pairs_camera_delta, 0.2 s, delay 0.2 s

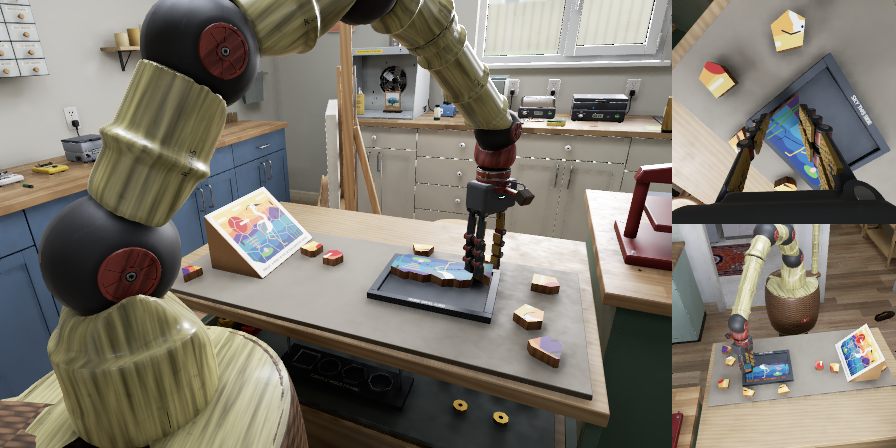R 317 80 901, 4 93 36, -88 21 -43, 48. Base. Camera 1359, -3 -92 -38

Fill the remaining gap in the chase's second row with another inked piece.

position x=+0 y=+10 z=+6 rotation rx=-2.7 ry=+0.6 rz=-1.3 grip=-9 | base forward=+0 left=+0 turn_left=+0.0
